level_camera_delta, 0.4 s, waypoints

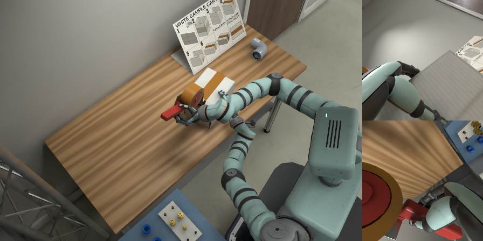R -49 1107 676, -74 11 67, -40 72 -56, 18, tips 14 23 104, 18 52 105, 2 55 105. L 150 1284 827, -43 46 78, 22 89 -40, 81, tips 13 10 103, 18 -89 104, 4 -90 105. Base. Camera 1419, -3 87 49, 100 4 0

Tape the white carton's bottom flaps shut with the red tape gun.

R490521488523500484485t512528488i499488496m501486493 L498506500498500499491t500500501i499515503m500512501 B500500500
